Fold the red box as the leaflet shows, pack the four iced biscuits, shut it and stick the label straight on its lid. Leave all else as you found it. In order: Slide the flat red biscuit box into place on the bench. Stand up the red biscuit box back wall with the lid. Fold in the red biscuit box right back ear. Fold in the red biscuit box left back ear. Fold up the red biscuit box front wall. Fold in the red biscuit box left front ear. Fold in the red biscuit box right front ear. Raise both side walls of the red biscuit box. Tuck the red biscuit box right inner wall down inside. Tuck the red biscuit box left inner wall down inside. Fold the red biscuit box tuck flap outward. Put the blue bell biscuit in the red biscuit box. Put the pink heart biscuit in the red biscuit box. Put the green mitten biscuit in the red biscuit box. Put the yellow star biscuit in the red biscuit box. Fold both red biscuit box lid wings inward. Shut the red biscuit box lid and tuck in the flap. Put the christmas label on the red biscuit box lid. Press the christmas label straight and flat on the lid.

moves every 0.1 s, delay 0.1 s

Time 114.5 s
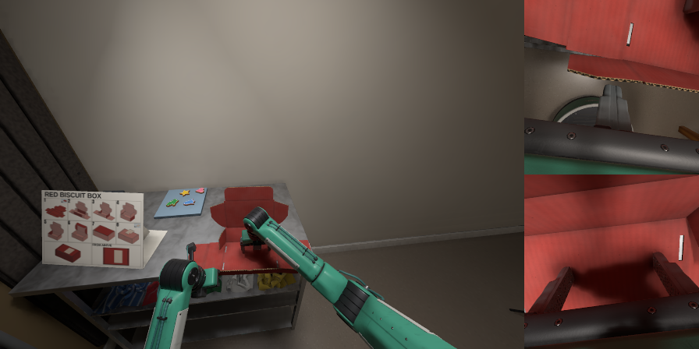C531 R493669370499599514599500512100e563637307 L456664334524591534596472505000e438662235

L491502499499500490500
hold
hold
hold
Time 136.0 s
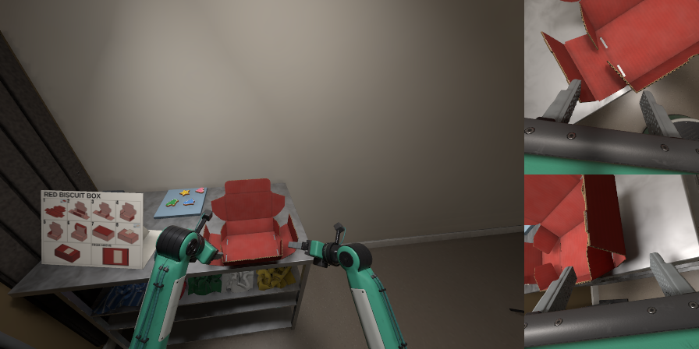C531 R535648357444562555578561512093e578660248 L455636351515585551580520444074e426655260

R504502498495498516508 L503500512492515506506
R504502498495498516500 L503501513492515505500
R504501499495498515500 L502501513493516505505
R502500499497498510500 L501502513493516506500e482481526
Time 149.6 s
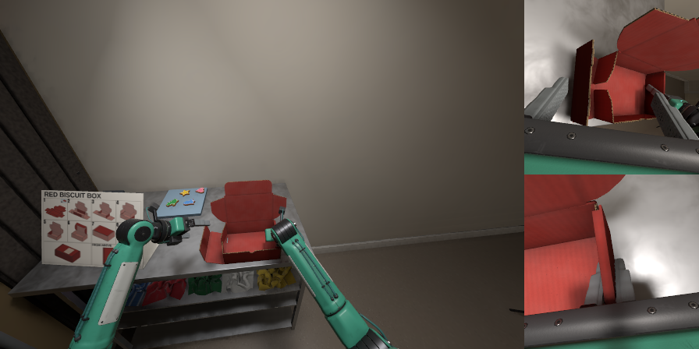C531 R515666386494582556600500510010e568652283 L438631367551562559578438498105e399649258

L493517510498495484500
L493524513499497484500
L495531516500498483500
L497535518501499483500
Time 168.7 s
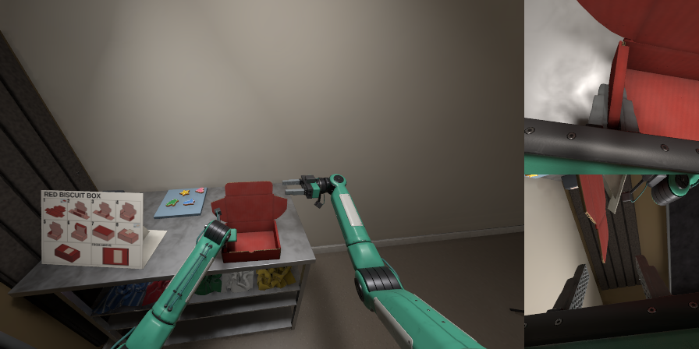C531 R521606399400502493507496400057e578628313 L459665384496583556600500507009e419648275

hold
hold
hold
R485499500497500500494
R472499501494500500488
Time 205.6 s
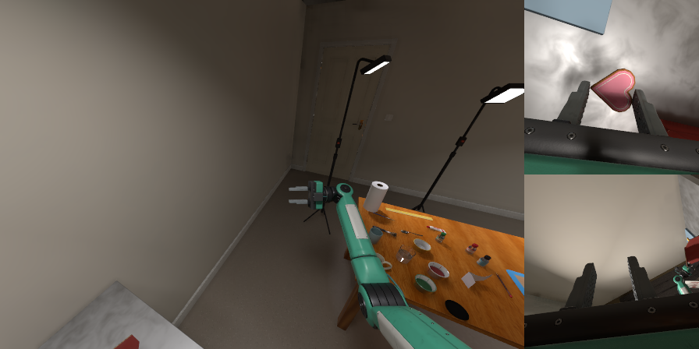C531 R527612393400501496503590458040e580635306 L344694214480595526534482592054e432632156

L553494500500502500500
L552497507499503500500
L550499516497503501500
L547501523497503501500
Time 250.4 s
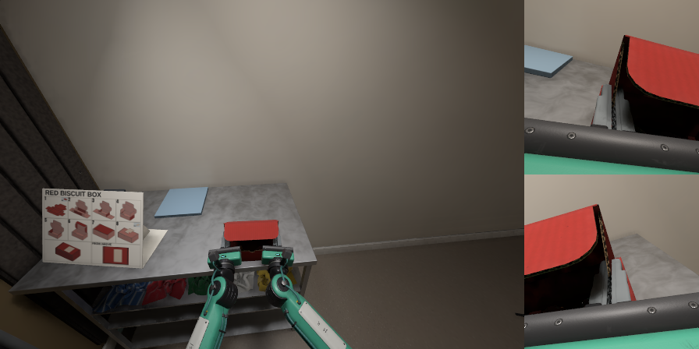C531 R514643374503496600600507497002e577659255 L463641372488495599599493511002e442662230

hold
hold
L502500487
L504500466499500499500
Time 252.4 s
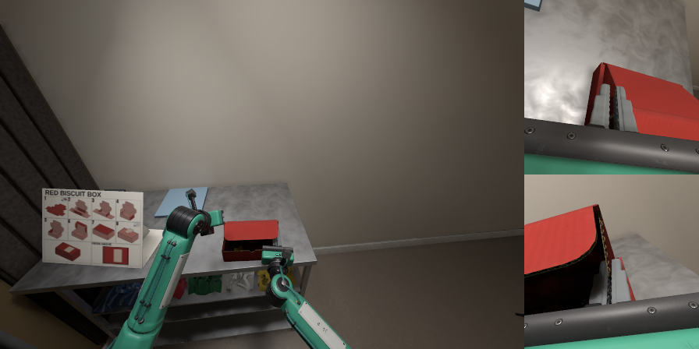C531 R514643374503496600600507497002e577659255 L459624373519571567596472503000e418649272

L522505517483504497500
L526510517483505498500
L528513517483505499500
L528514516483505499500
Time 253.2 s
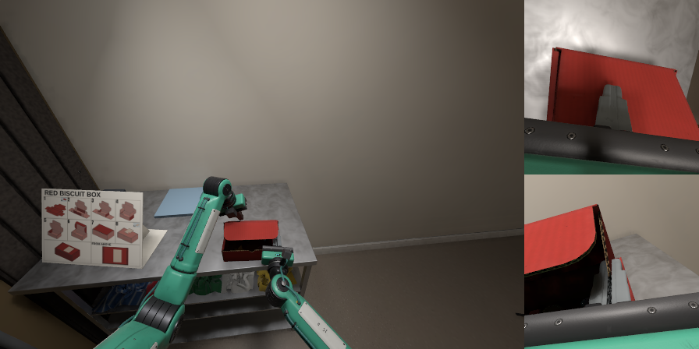C531 R514643373503496600600507497002e577659255 L478634384529592528595469504000e434634295

hold
L500504499499500500500
hold
hold
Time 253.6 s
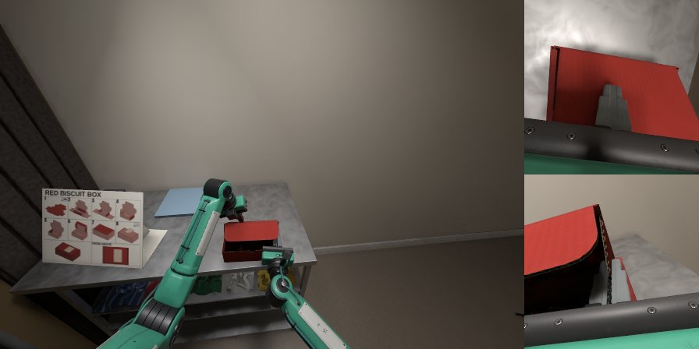C531 R514643374503496600600507497002e577659255 L478635384529592527595469504000e434635295

R500498499500500500517
hold
hold
hold
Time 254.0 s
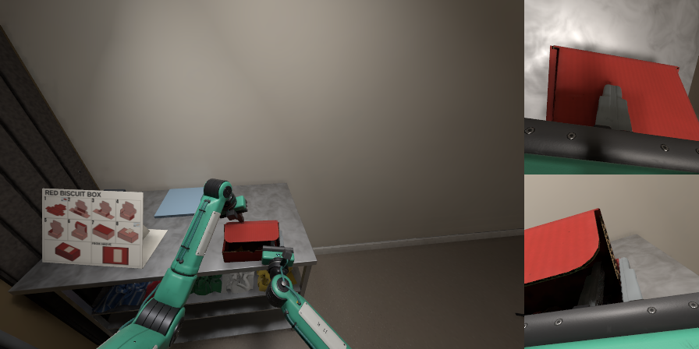C531 R514643374503496600600508497020e577659255 L478636383529592527595469504000e434635295

R499499492
R498501472
R498502455e508502469
R497502449e510500465
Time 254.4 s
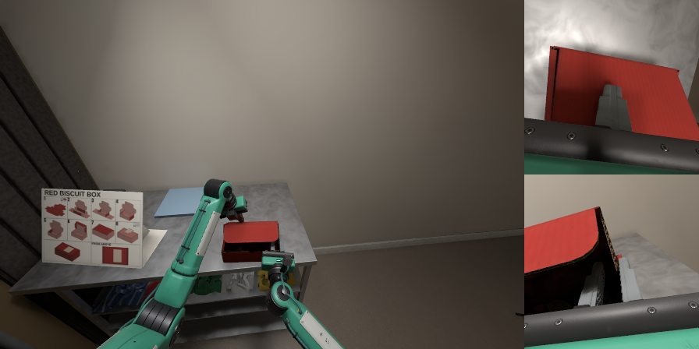C531 R514643365503496600600507497019e578660250 L478636383529592527595469504000e434635294

R495499453498499499494e508499468
R489496460493495497500e506499476
R484493469490492496495e504499487 L499500499
R481492476488491496500e501500497
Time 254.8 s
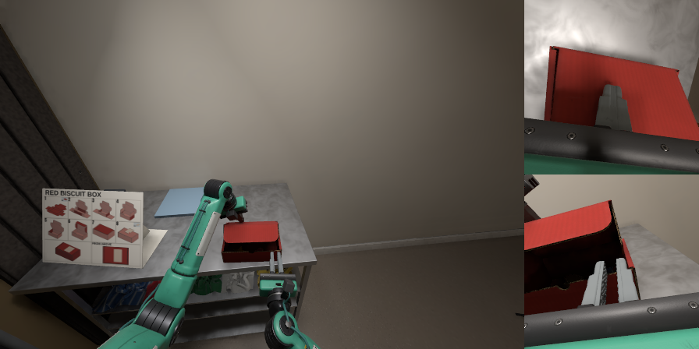C531 R510642347498503600600505502007e582659237 L478636383529592527595469504000e434635295

R481491481487491496493e498500505
R480490481486490496500e496501509
R478491486489492496500e491502513 L499501498
R474494500494495498500 L500504495
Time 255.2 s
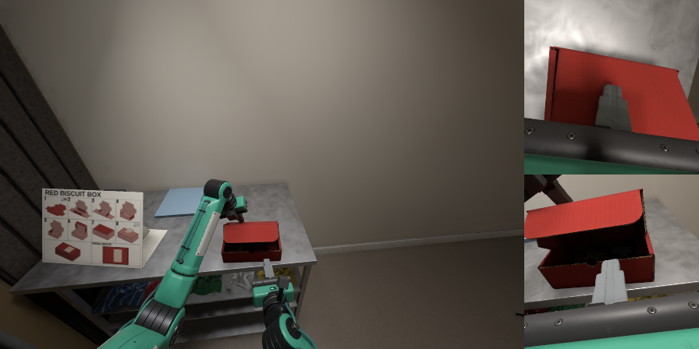C531 R502639338485523596599501516000e582660237 L478636383529592527595469504000e434635295

R472497512 L501508493
R470498516500500500500 L502510492
R475500517 L502508494
R488507520 L502504496
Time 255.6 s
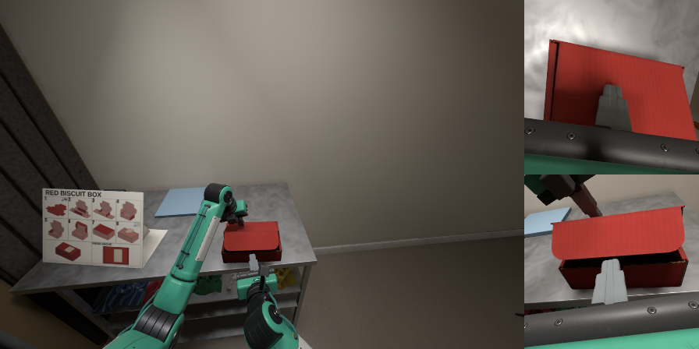C531 R490638344483527595598500518000e571661244 L479639381529592527595469504000e434637292

R498512522e499499517
R500513523e502499517
R500511522e500498516 L501501499
R499508523e499498516
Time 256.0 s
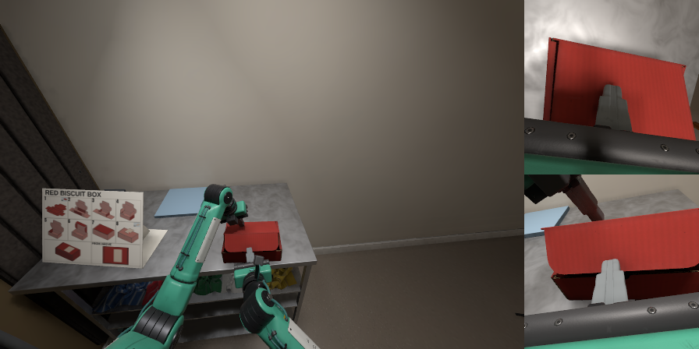C531 R487643353483527595598500518000e567661251 L479639381529592527595469504000e434638292

R500506518e499498514 L501503498
R500503507 L501507496
R500501498 L501511495
R500500494 L501512495
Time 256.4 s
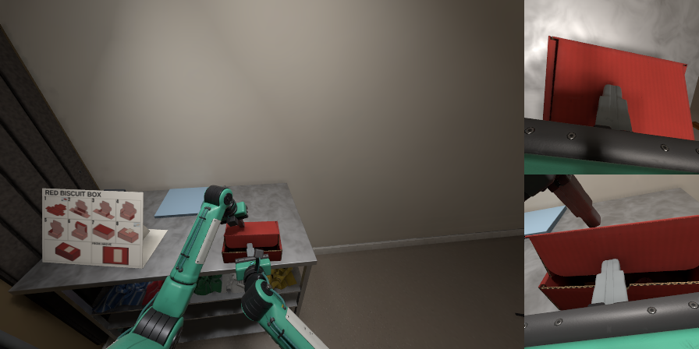C531 R487646359483527595598500518000e567660255 L479641380529592527595469504000e434638291

R500500494 L501510496
R500499496 L501508497
R501499495
R501499491 L500506498
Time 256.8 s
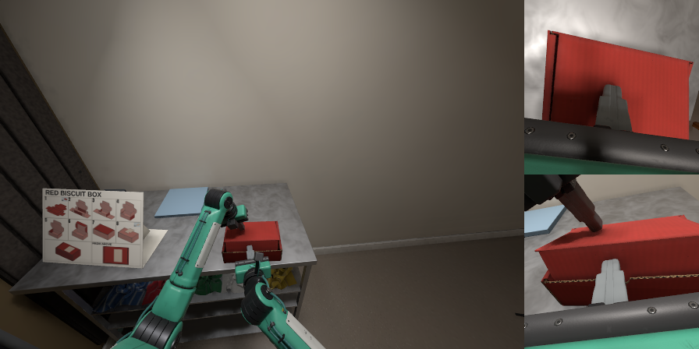C531 R487646357483527595598500518000e567661254 L479643379529592527595469504000e434640289

R501498482
R501495469 L500503499
R501495466 L500503499
R500497480
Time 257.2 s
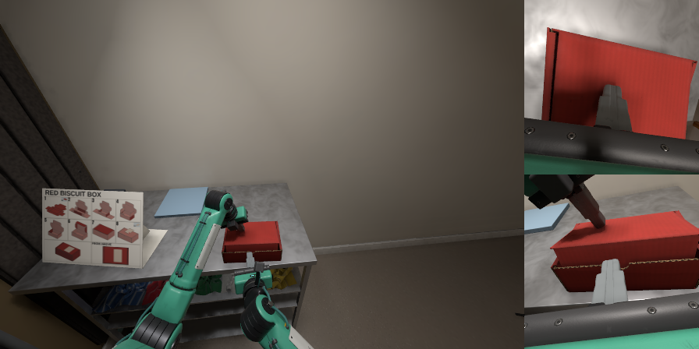C531 R488645347483527595598500518000e568661247 L479645378529592527595469504000e434640289

R500499495e502500500
hold
hold
hold
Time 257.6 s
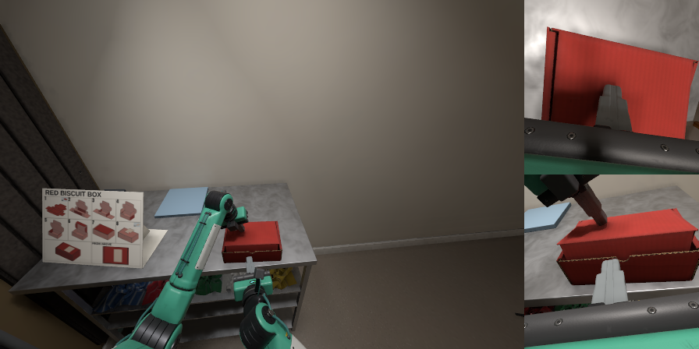C531 R488645345483527595598500518000e569661244 L479645379529592527595469504000e434640289

hold
R500500500
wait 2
L500505497
L499509495500501500500
L499510495
L499509496
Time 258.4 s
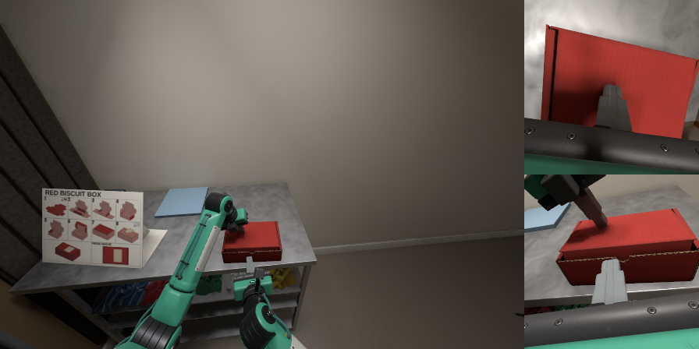C531 R488645345483527595598500518000e569661244 L479646378529592527595469504000e433641287

L499506498
hold
hold
R505495506501498496500 L499498499
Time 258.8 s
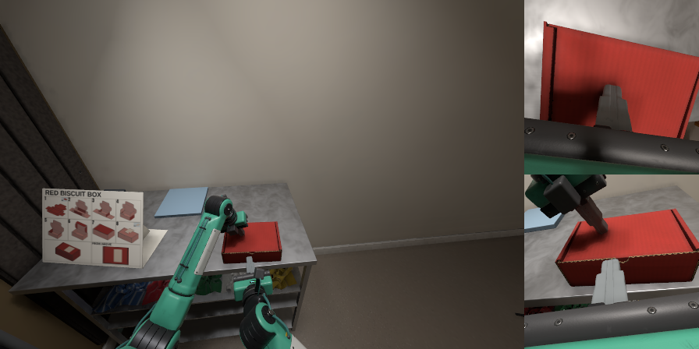C531 R488645345483527595598500518000e569661244 L479649377530592526595468503000e433642286

R510489514502497492500 L499493499
R515484520503496489500 L499489499
R517482523503495487514 L500486497
R520481526503494485507 L500485495502500501500
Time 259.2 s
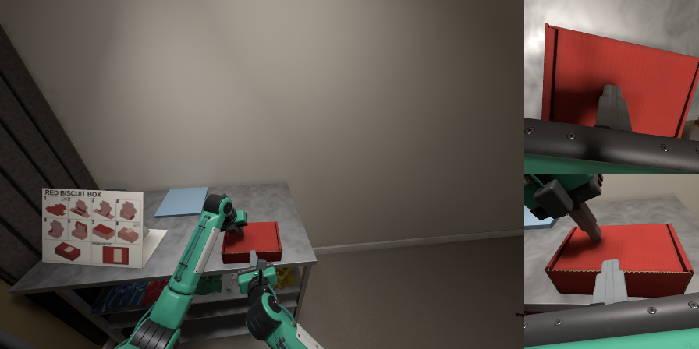C531 R492641350482526595597489522000e574660251 L479647377530592526595469503000e433642287

R522479528504493484500e532484544 L501484494503500501500
R522479529504492484500e535480545 L502484492503500501500
R522480528503492484504e534477541 L503485490504501502500
R522480528504492484500e534473537 L503486487505501502500
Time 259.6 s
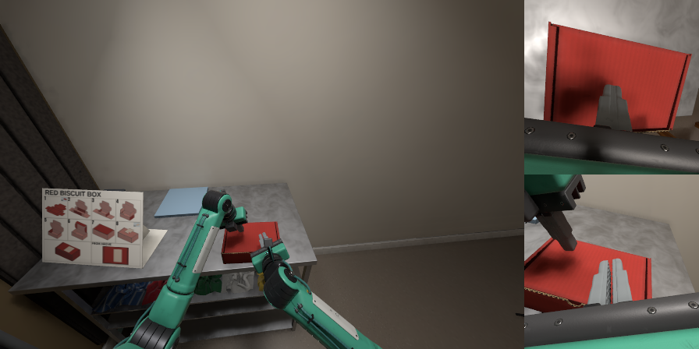C531 R500633361478525594590468529004e587654269 L479641375529591529595469503000e433641287

R522480527504492484504e535470534 L504487485506500502500
R522481527504492485500e535468532 L506489482507500503500
R522482527504491485500 L507491481507500503500
R523483526504491485500 L508493480507500503500
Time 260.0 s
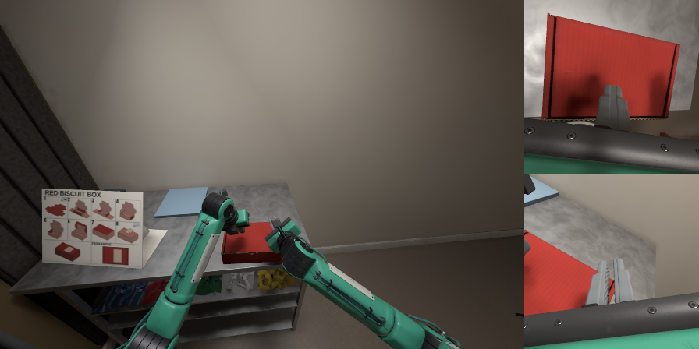C531 R510624375472526592573444538007e602641284 L481635368525589538596473499000e432644283

R523484525504491485504 L508494479507500503500
R522485525504490485500 L509496476508501503500
R523485525505490486500 L510498475508501503500
R524486524505490486500 L510500474508500503500
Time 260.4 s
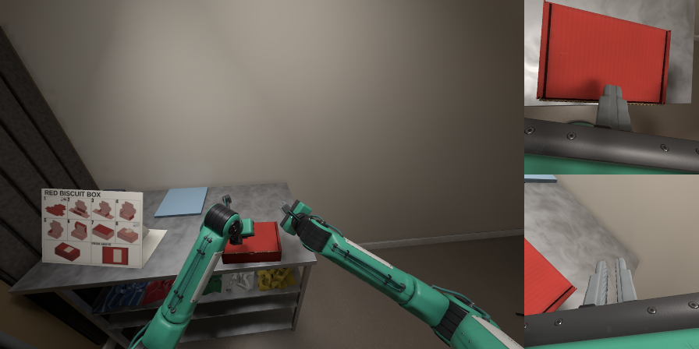C531 R519619386466528590555428543011e617625293 L484632360521586546597478497000e431647277

R524488523505489486504 L511500473509500503500
R524489522505489487500 L512501472509500504500
R525491521506488487503 L512502471509500504500
R526494519506488488500 L512503471509501504500
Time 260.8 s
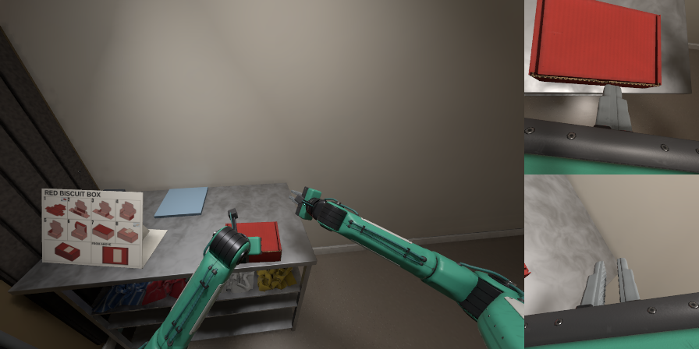C531 R531613398457529585528414543015e628608297 L490633348516579559599484494000e430652269

R527496517507488489503 L513504471509501504500
R526499514508487490500 L513505471509500503500
R527503512509487491504 L512505471509500503500e494506483
R528509508511488493500 L511505473508500503500e494504486
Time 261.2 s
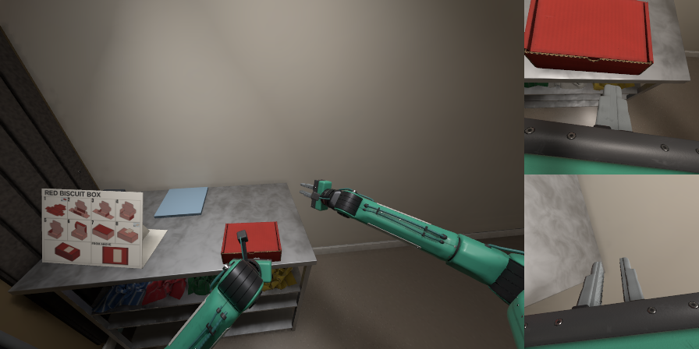C531 R543612407446528579505407537021e637591297 L496635335512571569599491492000e428656260

R528514504512488495503 L511504477507501503500
R526518497512489497500 L509504480506501503500
R522521493512491499500 L507504482506500502500
R515523490511494501500 L506503485505500502500
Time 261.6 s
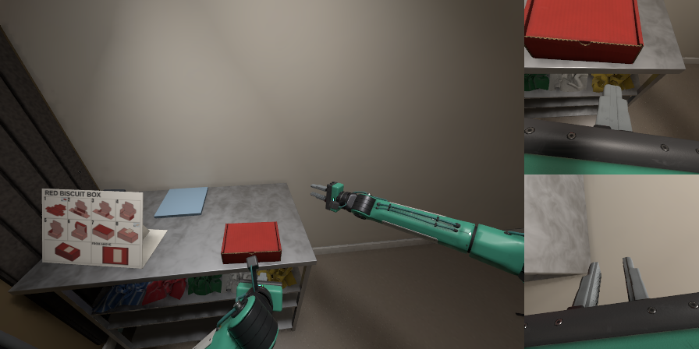C531 R554617409436521573493403522028e641580296 L500637326510564576599496490000e426657254

R511518490509496503500 L505501488504500501500
R506511493505498502500 L502500493
R500502497502499500505 L500500497
R498499499
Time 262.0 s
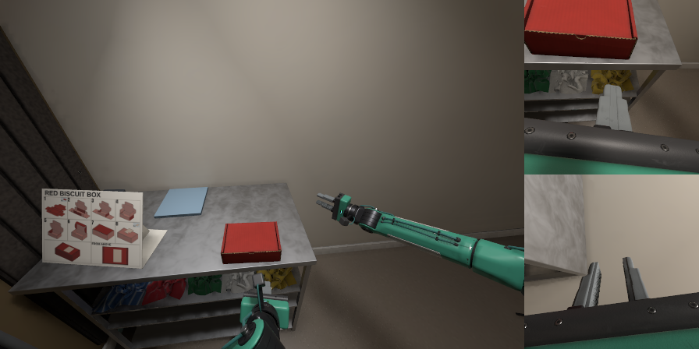C531 R561626406429509570494400506028e642586292 L503638320508559580600499491000e425658251

hold
R499499499500501500497
hold
R499499498500500500500 L499499499
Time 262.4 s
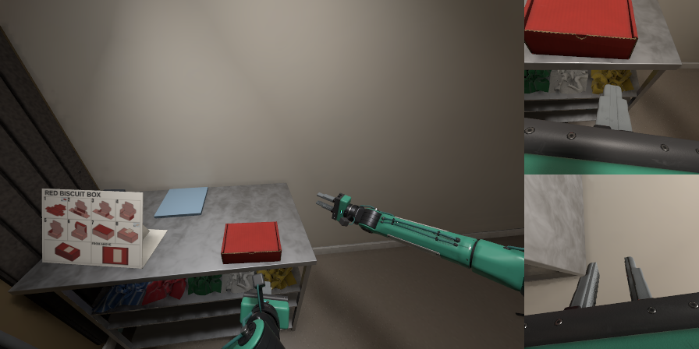C531 R561626406429509570494400506030e642587292 L503638320508559580600499491000e426658251

hold
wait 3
R499498499 L499500499
R498498499 L498501499
hold
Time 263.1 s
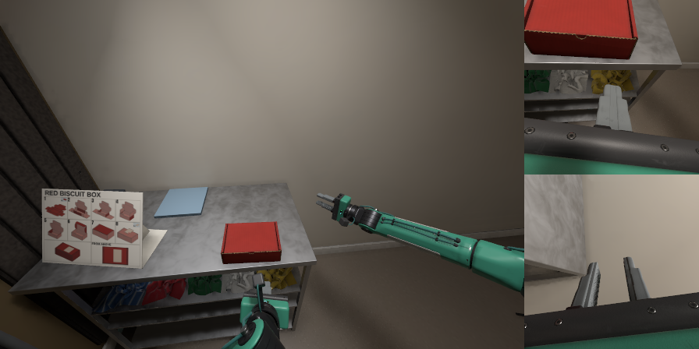C531 R561626406429509570494400506030e642587292 L503638320508559580600499491000e425658251

hold
hold
B501500502
B505501509
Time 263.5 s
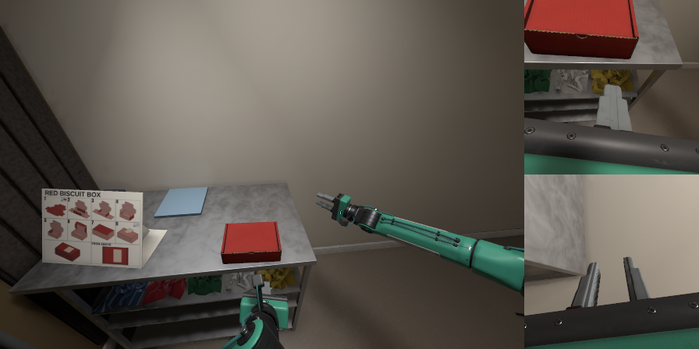C531 R560626406429509570494400506030e642587292 L502638320508559580600499491000e425658251

B510502519
B515504529
B520505539
B524507547
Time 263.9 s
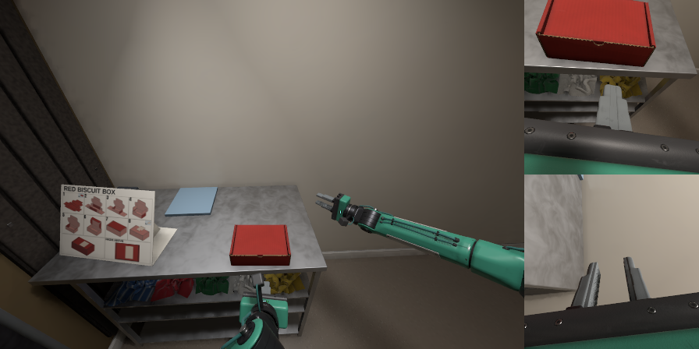C531 R560626406429509570494400506030e643587290 L502638321508559580600499491000e425658251

B527508555
R499498498 B531509562
B534509568
B537510572
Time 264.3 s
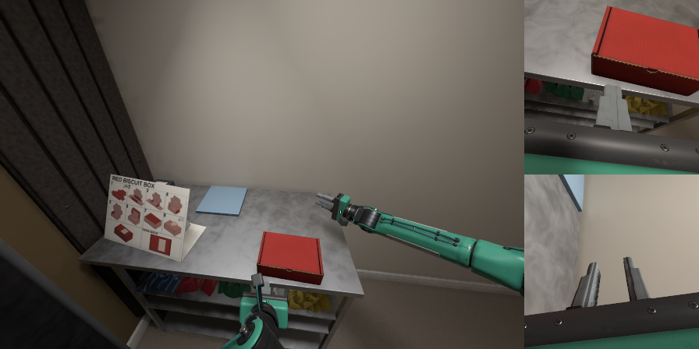C531 R560626406429509570494400506030e644587287 L502638321508559580600499491000e426658251

B539512576
B540512579
B539512579
B539512578
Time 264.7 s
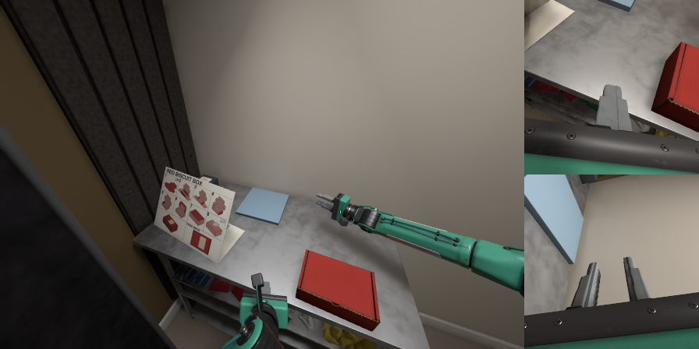C531 R560626406429509570494400506030e641587292 L502638320508559580600499491000e425658250

L500498497 B538512577
B537511573
B535510570
B532509564
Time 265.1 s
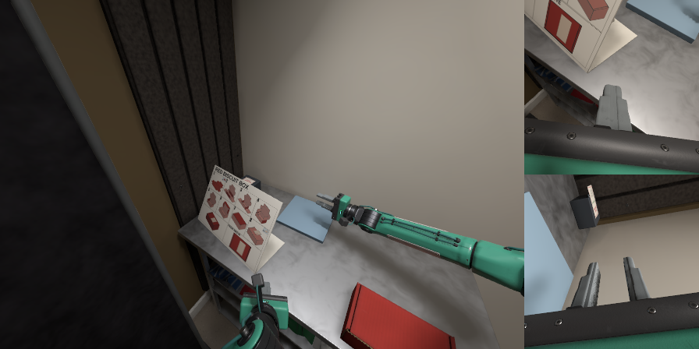C531 R560626406429509570494400506030e644587286 L502638320508559580600499491000e427658250

B528508557
B525507549
B521505540
B516504531
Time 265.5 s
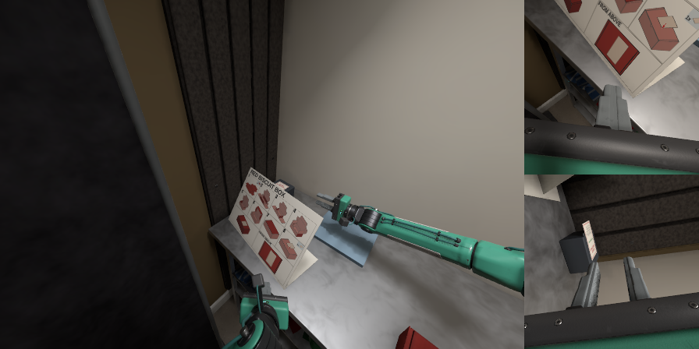C531 R561626405429509570494400506030e642586291 L503638320508559580600499491000e425658250

B511503522
B506501512
hold
hold
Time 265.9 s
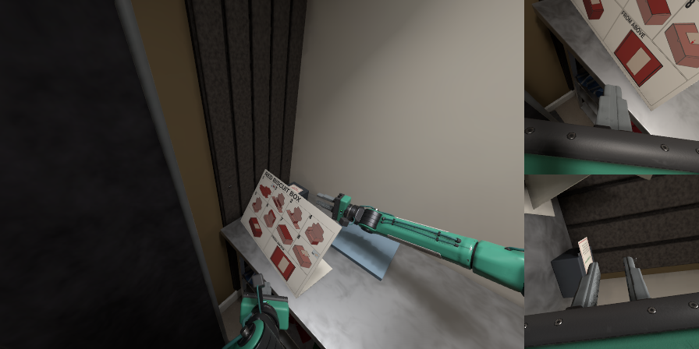C531 R561626405429509570494400506030e643586291 L503638320508559580600499491000e426658250

hold
hold
hold
R487514512500504500500
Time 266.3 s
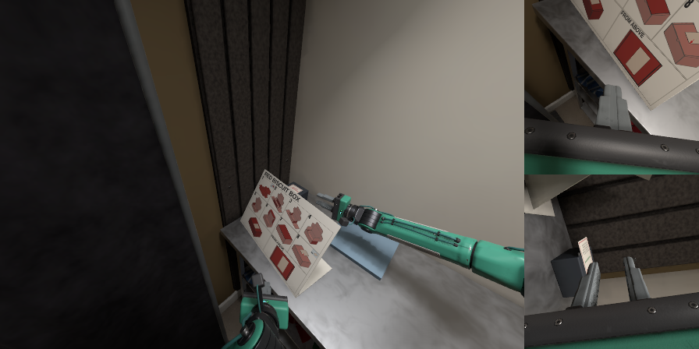C531 R560626406429509570494400506030e642587292 L503638320508559580600499491000e425658251

R476528525500508500500
R471534530500508500500
R473531529500508500500
R475528526500506500500
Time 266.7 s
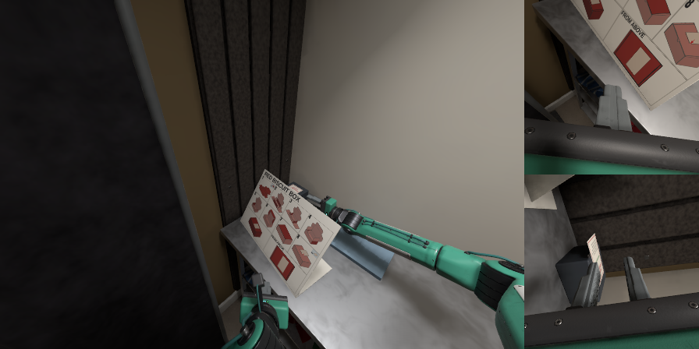C531 R551638416436509576494400506030e632600298 L503638320508559580600499491000e425658250

R478523524500504500500
R480519524
R481517521
R489509512
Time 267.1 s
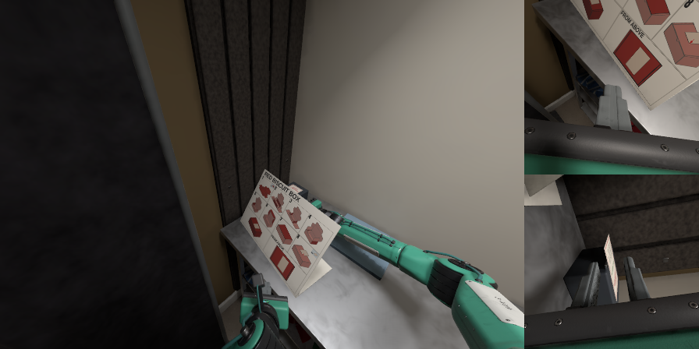C531 R542648428439508579495400507030e617610306 L503638320508559580600499491000e425658250

R496501503
hold
L500499498
R498499500
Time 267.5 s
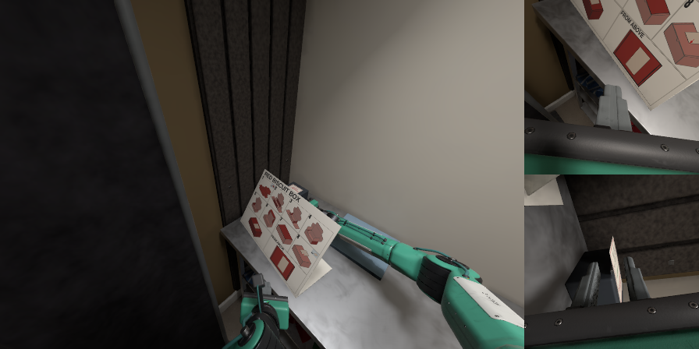C531 R540650430440509579495400507030e613611309 L503638320508559580600499491000e426658250

R493500507
R488501514501500500500
R486500516
R486500515501500500500
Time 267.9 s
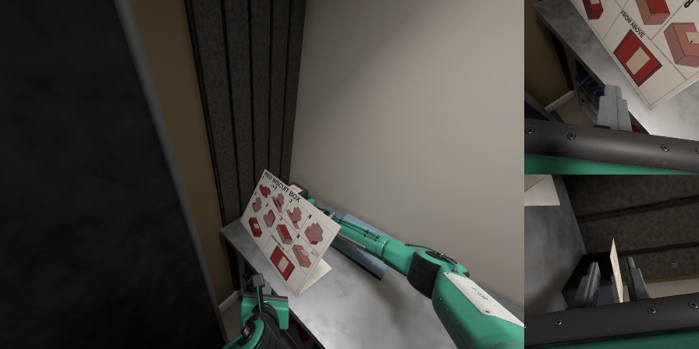C531 R538650433440508579495400506030e609611312 L503638320508559580600499491000e426658250

R489499512
R491498509
hold
hold
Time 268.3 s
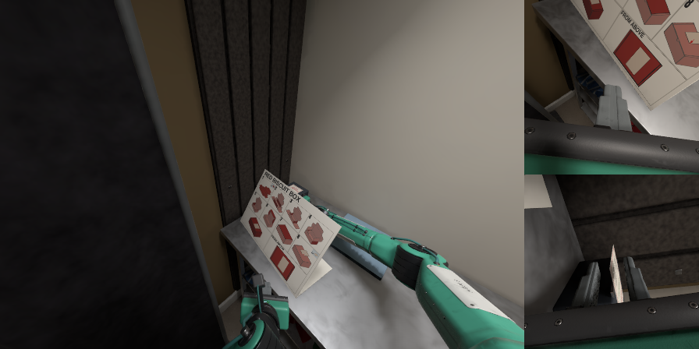C531 R533651440439507579495400506030e601610317 L503638320508559580600499491000e426658250

hold
R499498499500500500470
hold
hold
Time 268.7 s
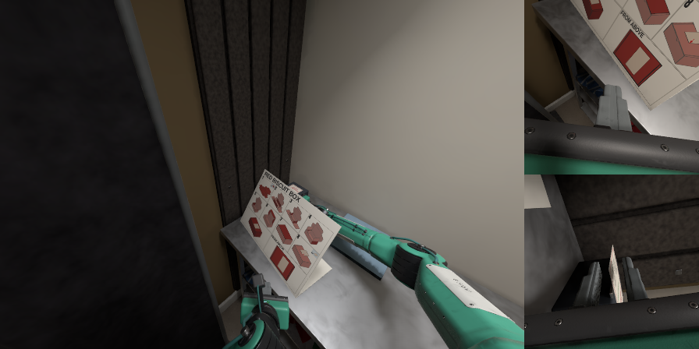C531 R533651440439507579495400506016e601610318 L503638320508559580600499491000e426658250

hold
hold
hold
R499494498
R499488498
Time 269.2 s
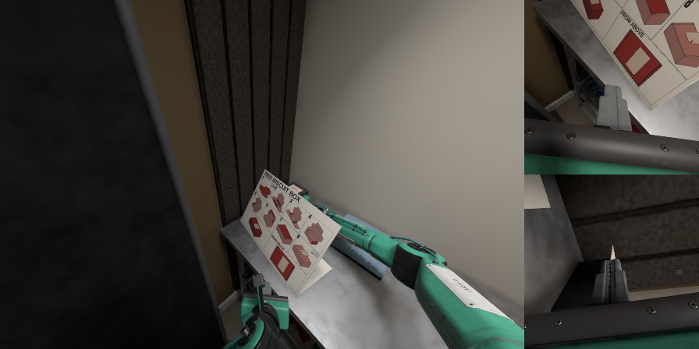C531 R533651440439507579495400506000e601610318 L503638320508559580600499491000e426658250

R498480497e507491502
R497475496e510488501
R498470496
R500468493
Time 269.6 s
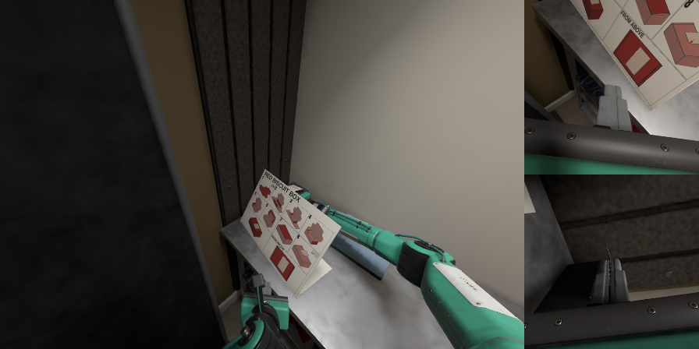C531 R532644439440507579495400506000e604607317 L503638320508559580600499491000e426658250

R508473482500498500500
R516479470500496500500
R523485464500496500500
R525490461500495501500
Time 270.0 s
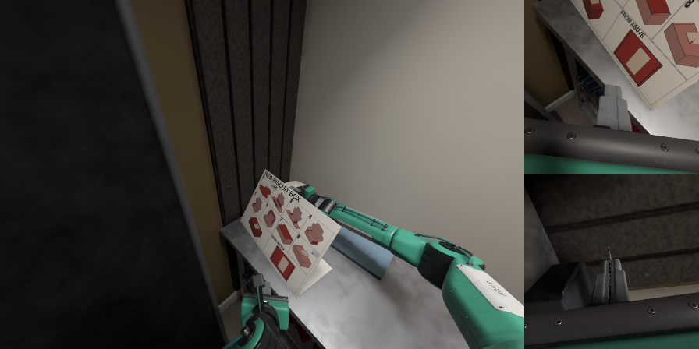C531 R536632432438508578495400506000e616603312 L503638320508559580600499491000e426658250

R524492460500494501500
R524492460500495500500
R524492460501495500500
R523492462501495500500e527477477
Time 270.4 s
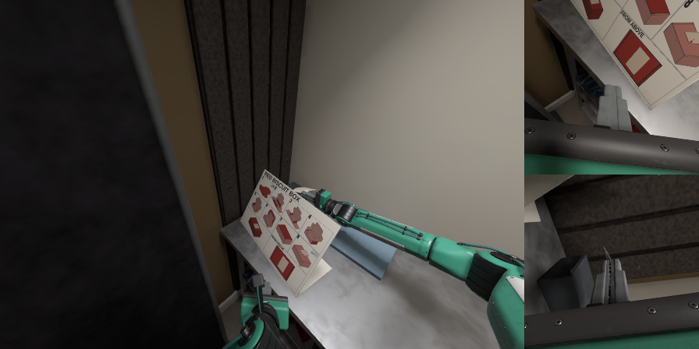C531 R547628416433508573495400506000e632596300 L503638320508559580600499491000e425658250

R514495476e516483487
R504498492500498500500e504495497
Re499499502
hold
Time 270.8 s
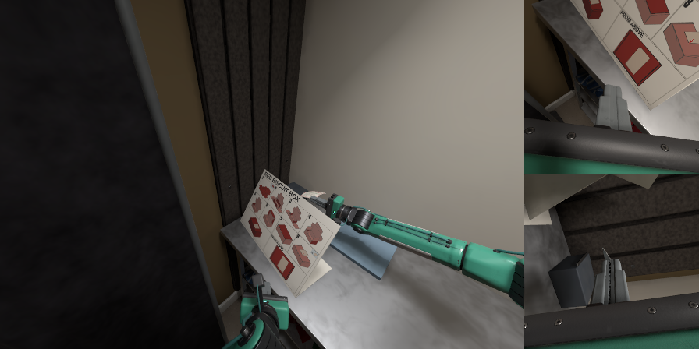C531 R554626406429507570495400505000e640591294 L503638320508559580600499491000e425658251

hold
hold
B498499495
B493498487
